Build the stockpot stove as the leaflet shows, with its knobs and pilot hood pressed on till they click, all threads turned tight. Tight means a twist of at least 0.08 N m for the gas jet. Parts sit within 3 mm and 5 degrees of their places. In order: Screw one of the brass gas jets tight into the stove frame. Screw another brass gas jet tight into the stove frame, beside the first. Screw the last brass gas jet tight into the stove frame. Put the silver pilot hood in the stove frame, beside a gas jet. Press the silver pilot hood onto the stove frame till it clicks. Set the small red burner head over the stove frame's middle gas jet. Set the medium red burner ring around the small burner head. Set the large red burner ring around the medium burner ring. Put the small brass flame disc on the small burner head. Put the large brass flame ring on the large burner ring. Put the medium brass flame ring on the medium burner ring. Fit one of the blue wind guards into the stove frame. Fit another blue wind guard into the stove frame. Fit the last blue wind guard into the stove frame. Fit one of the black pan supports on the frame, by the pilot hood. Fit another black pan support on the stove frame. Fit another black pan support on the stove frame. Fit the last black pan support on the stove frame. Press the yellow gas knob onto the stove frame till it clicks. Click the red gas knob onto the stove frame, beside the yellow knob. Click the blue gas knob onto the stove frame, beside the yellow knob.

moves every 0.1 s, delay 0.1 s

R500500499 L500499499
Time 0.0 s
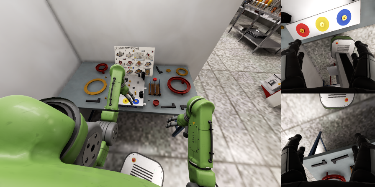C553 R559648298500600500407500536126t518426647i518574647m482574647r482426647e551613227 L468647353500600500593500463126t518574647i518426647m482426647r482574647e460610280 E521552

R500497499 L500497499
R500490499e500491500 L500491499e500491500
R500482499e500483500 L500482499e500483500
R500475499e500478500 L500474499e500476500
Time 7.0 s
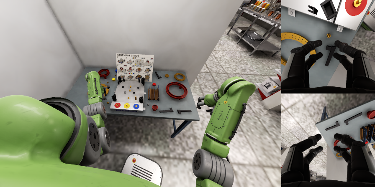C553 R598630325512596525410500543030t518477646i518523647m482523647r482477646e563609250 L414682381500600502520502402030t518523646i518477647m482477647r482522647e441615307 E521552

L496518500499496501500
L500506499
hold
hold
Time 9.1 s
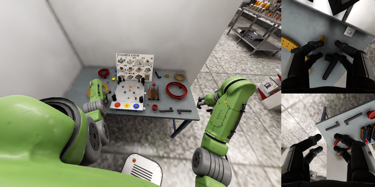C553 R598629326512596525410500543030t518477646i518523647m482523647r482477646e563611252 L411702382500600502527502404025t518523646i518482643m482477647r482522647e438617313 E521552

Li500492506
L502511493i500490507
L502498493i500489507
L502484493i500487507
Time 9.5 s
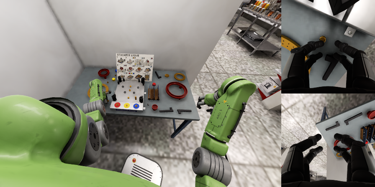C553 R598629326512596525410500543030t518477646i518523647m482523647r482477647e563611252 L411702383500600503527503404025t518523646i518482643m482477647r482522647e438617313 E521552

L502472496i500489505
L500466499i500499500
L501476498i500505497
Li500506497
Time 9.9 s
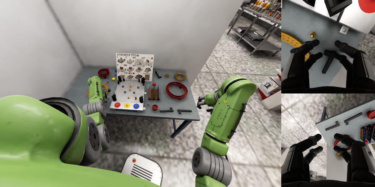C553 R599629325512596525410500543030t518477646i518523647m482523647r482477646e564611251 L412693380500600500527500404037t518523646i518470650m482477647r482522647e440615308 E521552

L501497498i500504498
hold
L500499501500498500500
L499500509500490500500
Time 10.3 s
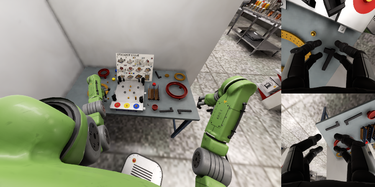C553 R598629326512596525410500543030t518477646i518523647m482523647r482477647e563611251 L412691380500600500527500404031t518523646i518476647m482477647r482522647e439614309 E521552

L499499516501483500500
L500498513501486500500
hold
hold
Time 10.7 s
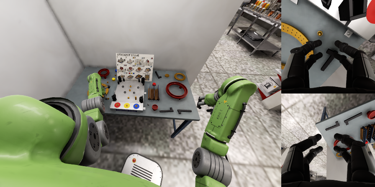C553 R598629325512596525410500543030t518477646i518523647m482523647r482477646e563611251 L412691385500600500543500410031t518523646i518477647m482477647r482522647e438611314 E521552

hold
L500499498
hold
L501494500500496500500
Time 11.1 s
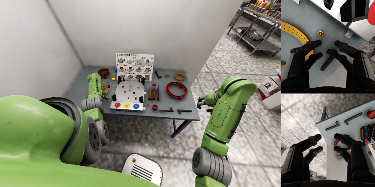C553 R598629325512596525410500543030t518477646i518523647m482523647r482477647e563611251 L412691385500600500543500410031t518523646i518477647m482477647r482522647e438611314 E521552

L502483502500488500500
L503477503500478500500
L503478504500467500500
Re500499501 L504489505499461500500e500495508
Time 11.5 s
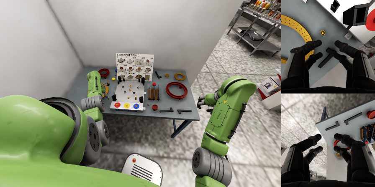C553 R598629325512596525410500543030t518477646i518523647m482523647r482477647e563611251 L412685386500600500558501418031t518523646i518477647m482477647r482522647e438608314 E521552

L504502506500459500500e500499509
L503515505500463500500
L502521504500472500500
L502519502500483500500
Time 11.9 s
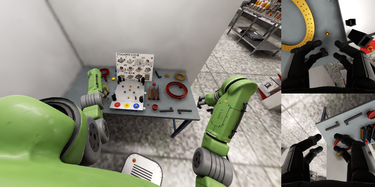C553 R598628325512596525410500543030t518477646i518523647m482523647r482477647e563610251 L414685389500600500592500461031t518523646i518477647m482477647r482522647e438606317 E521552

hold
L501501498501498500500
hold
hold
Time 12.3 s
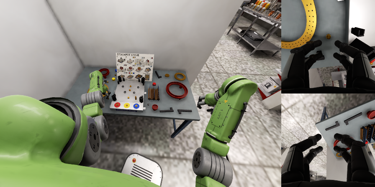C553 R598628325512596525410500543030t518477646i518523647m482523647r482477646e563610251 L414690389500600500597500475031t518523646i518477647m482477647r482522647e438606319 E521552

L500509499
L501521499
L501528498
L501528498
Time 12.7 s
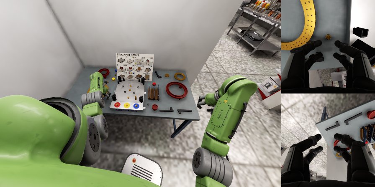C553 R598628325512596525410500543030t518477646i518523647m482523647r482477647e563610251 L414694390500600500597500476031t518523646i518477647m482477647r482522647e437607320 E521552

L501523498
L500516498
L500507499
hold
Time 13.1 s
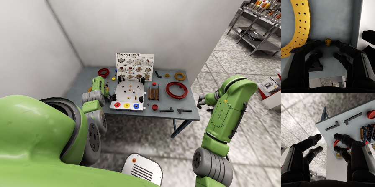C553 R598628325512596525410500543030t518477646i518523647m482523647r482477647e563610251 L414705389500600500597500475031t518523646i518477647m482477647r482522647e437609323 E521552

hold
Lm500499500
Lt500497500i500502500m500502500r500497500
Lt500492500i500508500m500508500r500492500
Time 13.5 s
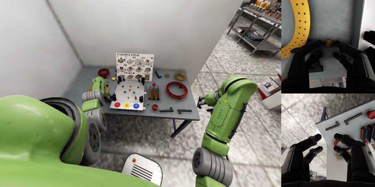C553 R598628326512596525410500543030t518477646i518523647m482523647r482477646e563610251 L414705390500600500597500475030t518523646i518477646m482478646r482522647e436609324 E521552

Lt500493500i500506500m500506500r500494500
Lt500496499i500507498m500506498r500494498
Lt500493497i500512496m500511496r500488496
Lt500492496i500513495m500513495r500486495
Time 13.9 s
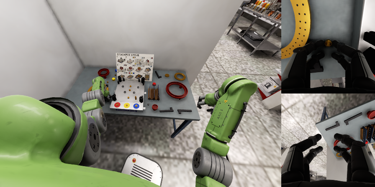C553 R598628325512596525410500543030t518477646i518523647m482523647r482477646e563610251 L414705390500600500597500475017t518516646i518483646m482483646r482517646e436609323 E521552

L501498498
L501488498t500493498i500509497m500505499r500495499e503505494
L501474498t500493498i500510497r500497499
L501456499m500504499
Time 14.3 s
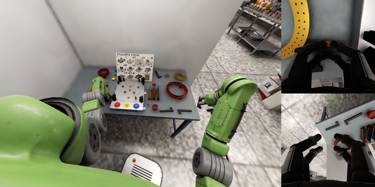C553 R598628325512596525410500543030t518477646i518523647m482523647r482477646e563610251 L414704389500600500597500475012t518514645i518487645m482493643r482506643e437610322 E521552

L502443498t500492497i500511496m500505498r500496498
Re501501501 L506434497e506487489
L513434495
L531446491499498500500
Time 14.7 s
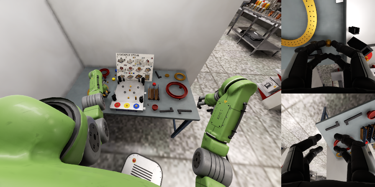C553 R598629325512596525410500543030t518477646i518523647m482523647r482477646e563610251 L415683389500600501597500475011t519514645i518487645m482494643r482506643e439608316 E521552

L550463485499497500500
L563481481499496499500
L568492480499496499500
L570498479499495499500
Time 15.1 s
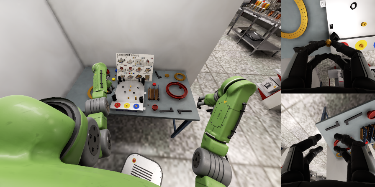C553 R599629325512596525410500543030t518477646i518523647m482523647r482477647e563611251 L432667384499600501598501479011t519514645i518487645m482494643r482506643e448606307 E521552

L570499479499495499500
L569500479499495499500e524504483
Re501502501 L569500479499496499500e523502485
L568501479499496499500
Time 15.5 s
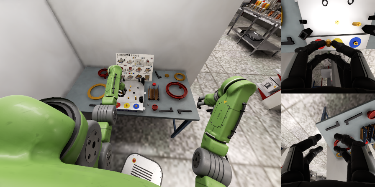C553 R598629325512596525410500543030t518477646i518523647m482523647r482477647e563611251 L457667377499600501599501485011t519514645i518487645m482494643r482506643e459607299 E521552

L566500481500496499500
L555501483500496499500e517504495
L540499488e513505498
L521500493499499499500e507503501
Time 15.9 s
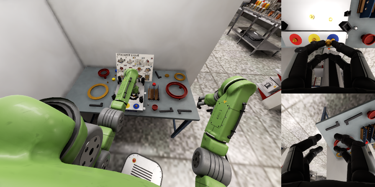C553 R598629326512596525410500543030t518477646i518523647m482523647r482477647e563611251 L486666369499600501600501491011t519514645i518487645m482494643r482506643e467606294 E521552

Le503499502
L500500498
hold
hold
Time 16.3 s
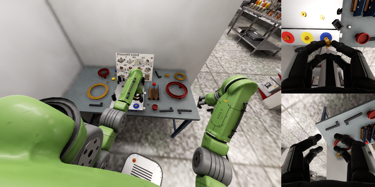C553 R598628325512596525410500543030t518477646i518523647m482523647r482477647e563610251 L492666367500600500600500492011t519514645i518487645m482494643r482506643e468606293 E521552

B504502502
B512507507
B521512512
B529517517
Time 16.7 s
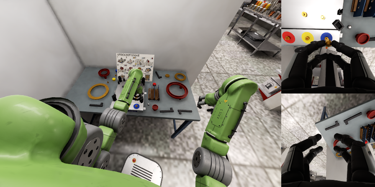C552 R598628326512596525410500543030t518477646i518523647m482523647r482477647e563610254 L492665368500600500600500492011t519514645i518487645m482494643r482506643e468606296 E521552

B536522521
B543527525
B548529527
B551531530
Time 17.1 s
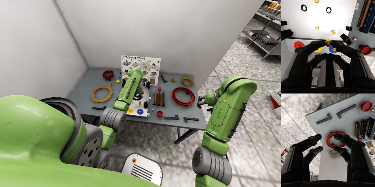C553 R598628326512596525410500543030t518477646i518523647m482523647r482477647e563610253 L491666368500600500600500492011t519514645i518487645m482494643r482506643e468606295 E521552

B553533531
B555535533
B555534532
B553533532
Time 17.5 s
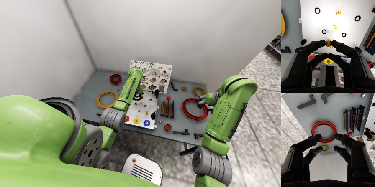C553 R598628326512596525410500543030t518477646i518523647m482523647r482477647e563610252 L491666367500600500600500492011t519514645i518487645m482494643r482506643e468606294 E521552

B550531529
B547528527
B541525524
B535521521
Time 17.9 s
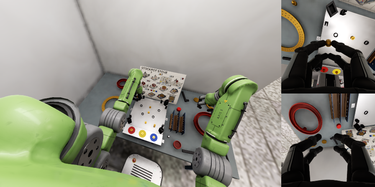C553 R598628325512596525410500543030t518477646i518523647m482523647r482477647e562610253 L492666367500600500600500492011t519514645i518487645m482494643r482506643e467606294 E521552

B527516516
B519511511
B510506506
hold
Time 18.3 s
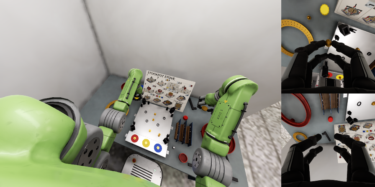C553 R598628324512596525410500543030t518477646i518523647m482523647r482477647e563610249 L492666366501600500600499492011t519514645i518487645m482494643r482506643e469606291 E521552

hold
hold
hold
hold
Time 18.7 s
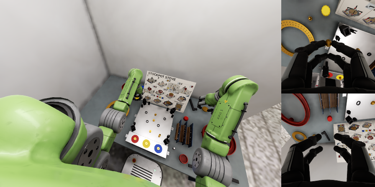C553 R598628325512596525410500543030t518477646i518523647m482523647r482477647e563610252 L492665367500600500600500492011t519514645i518487645m482494643r482506643e468606294 E521552

hold
hold
hold
hold
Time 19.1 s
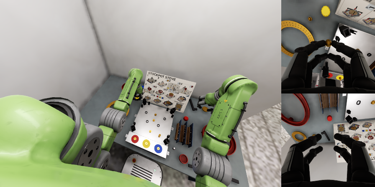C553 R598628325512596525410500543030t518477646i518523647m482523647r482477647e563610251 L492666367500600500600500492011t519514645i518487645m482494643r482506643e469606293 E521552

hold
E498500
E482502
E455506
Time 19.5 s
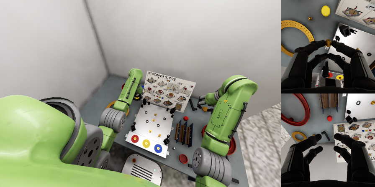C553 R598628326512596525410500543030t518477646i518523647m482523647r482477647e563610252 L491666367500600500600500492011t519514645i518487645m482494643r482506643e468606294 E521552

E428509
E419511
E433509
hold
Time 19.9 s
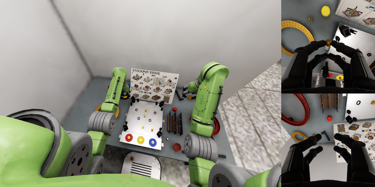C554 R574628346506596527402500521030t518477646i518523647m482523647r482477647e557610266 L461665362500600500599500515011t519514645i518487645m482494643r482506643e455606285 E508554

hold
hold
hold
hold
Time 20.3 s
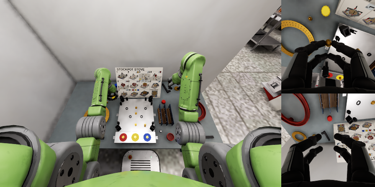C555 R557627356502596528400500507030t518477646i518523647m482523647r482477647e551609274 L443665356500600500596500528011t519514645i518487645m482494643r482506643e448605279 E500555

hold
Lm500504498
L506502497
L518507495
L533513492
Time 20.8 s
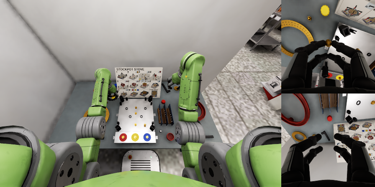C555 R557627356502596528400500507030t518477646i518523647m482523647r482477647e551609274 L444665355500600500596500528011t519514645i518487645m482494643r482506643e448605278 E500555

L546519489t500493498i500512496
L555523487
L558525486
L558525487500499500500
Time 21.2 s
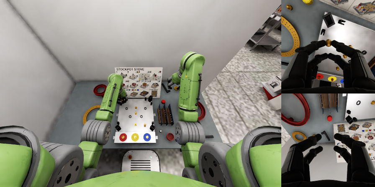C555 R557627356502596528400500507030t518477646i518523647m482523647r482477647e551609274 L464674351500600500596500528011t519515646i518487646m482494643r482506643e453608275 E500555

L557525486
L550521488
L539516491
L524510494
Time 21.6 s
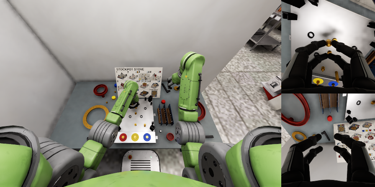C555 R557627356502596528400500507030t518477646i518523647m482523647r482477647e551609274 L486684346499600500596501529011t519515646i518488646m482494643r482506643e460611274 E500555

L510503497
hold
L499499499
hold
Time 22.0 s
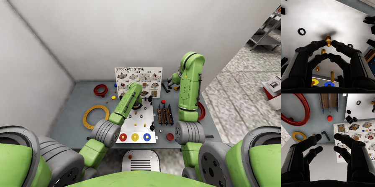C555 R557627356502596528400500507030t518477646i518523647m482523647r482477647e551609274 L490686345500600500596501529011t519515646i518488646m482494643r482506643e462611274 E500555

hold
hold
L498499499e499503500
Le499503500
hold
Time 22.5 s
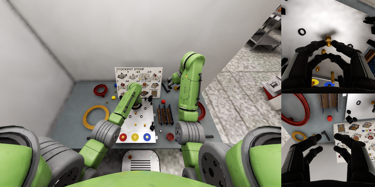C555 R557627356502596528400500507030t518477646i518523647m482523647r482477647e551609274 L490685345500600500596500529011t519515646i518488646m482494643r482506643e462611274 E500555

hold
hold
L500508498e501497502
L500515498
L500516498t500491497
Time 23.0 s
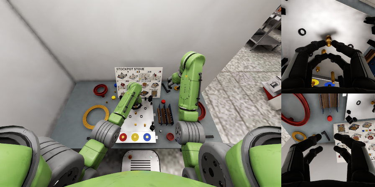C555 R557627356502596528400500507030t518477646i518523647m482523647r482477647e551609274 L490685346500600500596500529011t519515646i518488646m482494643r482506643e462611274 E500555

L500512499
L500506499
L499502499
hold
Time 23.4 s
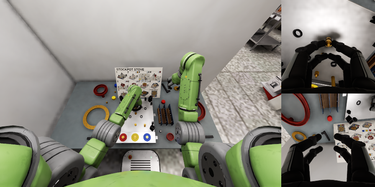C555 R557628356502596528400500507030t518477646i518523647m482523647r482477647e551610274 L490692345500600500596500529011t519514646i518487646m482494643r482506643e463613275 E500555

hold
L495499499500523500500
L492500499500547500500
L491500501501558500500
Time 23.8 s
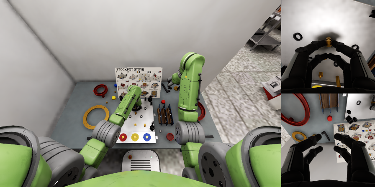C555 R557628356502596528400500507030t518477646i518523647m482523647r482477647e551610274 L489692345500600500600500509011t519514646i518488646m482494643r482506643e462614275 E500555

L491499502501559499500
L492499504500559500500
L493500506500560500500
L495500507500560500500
